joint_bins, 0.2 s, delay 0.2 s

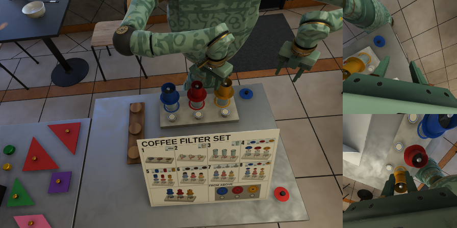R joints 94 15 -85 104 129 -116 -10, 399 -6 202, 0 1 -100, -68 -73 0, 27. L joints 89 65 -77 130 133 -120 73, 360 265 203, -1 0 -100, 54 84 -1, 54. Torso joints 370. Base. Camera 912 -77 838, -51 -11 -85, -6 99 -9

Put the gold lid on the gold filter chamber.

118 144 133 119 120 126 104 74 128 128 128 128 128 128 128 126 128 128 128 128
